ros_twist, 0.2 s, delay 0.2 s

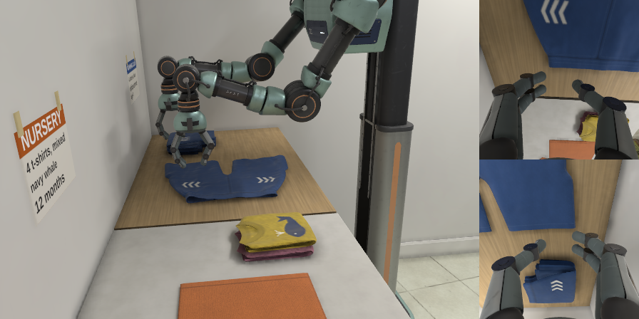R 601 -130 128, 0 0 -100, 100 0 0, 40, tips 0 -29 145, 12 28 146, -12 28 146. L 529 181 130, 0 0 -100, -100 0 0, 40, tips 0 29 146, 12 -28 147, -12 -28 147. Base. Camera 480 1282 518, -7 -94 -33, -100 9 -4

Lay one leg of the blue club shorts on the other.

right_twist: {linear: {x: -0.003, y: -0.002, z: -0.092}, angular: {x: 0.00, y: 0.00, z: 0.00}}
right_gripper: {position: 0.040}
right_thumb: {thumb_x: 0.000, thumb_y: 0.000, thumb_z: 0.000}
right_index: {index_x: 0.000, index_y: 0.000, index_z: 0.000}
right_middle: {middle_x: 0.000, middle_y: 0.000, middle_z: 0.000}
left_twist: {linear: {x: 0.001, y: -0.002, z: -0.090}, angular: {x: 0.00, y: 0.00, z: 0.00}}
left_gripper: {position: 0.040}
left_thumb: {thumb_x: 0.000, thumb_y: 0.000, thumb_z: 0.000}
left_index: {index_x: 0.000, index_y: 0.000, index_z: 0.000}
left_middle: {middle_x: 0.000, middle_y: 0.000, middle_z: 0.000}
cmd_vel: {linear: {x: 0.000, y: 0.000}, angular: {z: 0.00}}
